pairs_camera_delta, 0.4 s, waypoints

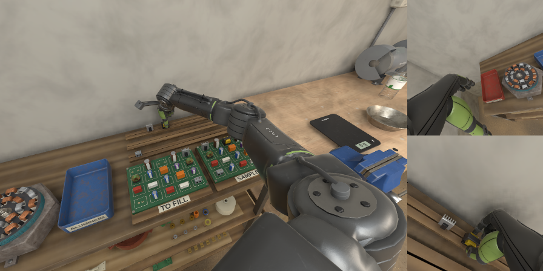R -177 -59 824, 0 73 68, -38 -63 68, 13, tips 15 26 125, 15 65 125, 6 44 74, -10 41 66, -22 39 59. L -569 156 147, 0 73 69, 66 51 -54, 96, tips 15 12 123, 21 -106 124, 4 -106 125, -13 -107 122, -28 -104 102. Base. Head -42 43. Camera 545, 0 -73 -69

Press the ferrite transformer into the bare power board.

R: position x=+0 y=-6 z=-7 rotation rx=+0.0 ry=+0.1 rz=+0.1 grip=-13 thumb thumb_x=+1 thumb_y=+11 thumb_z=-3 index index_x=+2 index_y=-11 index_z=-3 middle middle_x=+0 middle_y=+0 middle_z=-3 ring ring_x=+0 ring_y=+0 ring_z=-3 little little_x=+1 little_y=+0 little_z=-2 | L: position x=+0 y=+0 z=+0 | base forward=+0 left=+0 turn_left=+0.0
